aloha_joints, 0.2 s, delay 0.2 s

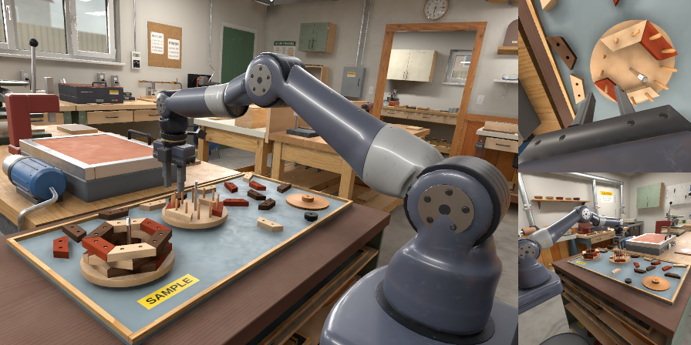R joints 2 72 26 -4 78 -100, 740 -38 978, 6 -6 -100, -99 -15 -5, 38. Torso joints 585. Base. Camera -10 536 1286, 60 -75 -27, -77 -64 7
[0.035, 1.263, 0.451, -0.064, 1.366, -1.746, 0.34, 0.585, 0.000, 0.000, 0.000]

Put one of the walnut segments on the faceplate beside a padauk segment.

[0.045, 1.292, 0.347, -0.130, 1.378, -1.130, 0.34, 0.585, 0.000, 0.000, 0.000]
